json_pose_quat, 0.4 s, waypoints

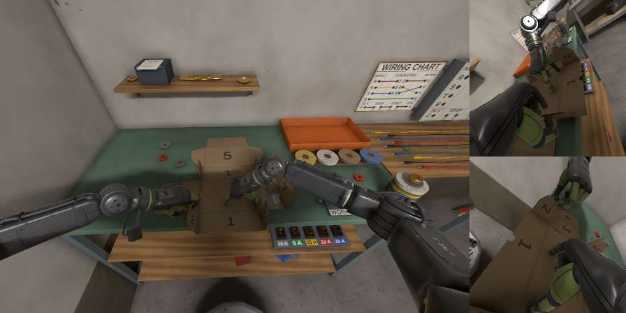R 456 -38 14, 1 1 -100, 7 100 1, 68, tips 13 -12 122, 14 99 125, 6 44 75, -10 40 66, -21 39 60. L 411 132 57, 12 -25 -96, -41 87 -27, 6, tips 20 -33 101, 17 -65 108, 6 -44 74, -10 -41 66, -22 -39 60. Base. Camera 100 -2 595, 72 -3 -69, -5 -100 0
{"right": {"position": [0.456, -0.038, 0.014], "rotation": [0.003, 0.034, 0.999, 0.007], "gripper": 0.068, "thumb": [0.013, -0.012, 0.122], "index": [0.014, 0.099, 0.125], "middle": [0.006, 0.044, 0.075], "ring": [-0.010, 0.040, 0.066], "little": [-0.021, 0.039, 0.060]}, "left": {"position": [0.411, 0.132, 0.057], "rotation": [0.033, -0.215, 0.967, -0.134], "gripper": 0.006, "thumb": [0.020, -0.033, 0.101], "index": [0.017, -0.065, 0.108], "middle": [0.006, -0.044, 0.074], "ring": [-0.010, -0.041, 0.066], "little": [-0.022, -0.039, 0.060]}, "base": [0.000, 0.000, 0.000]}

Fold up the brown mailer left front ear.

{"right": {"position": [0.453, -0.040, -0.002], "rotation": [-0.005, 0.031, 0.999, -0.013], "gripper": 0.053, "thumb": [0.016, -0.008, 0.123], "index": [0.017, 0.093, 0.127], "ring": [-0.010, 0.041, 0.066], "little": [-0.021, 0.040, 0.059]}, "left": {"position": [0.411, 0.080, 0.045], "rotation": [0.024, -0.215, 0.970, -0.115], "thumb": [0.019, -0.032, 0.106], "middle": [0.006, -0.044, 0.075]}}
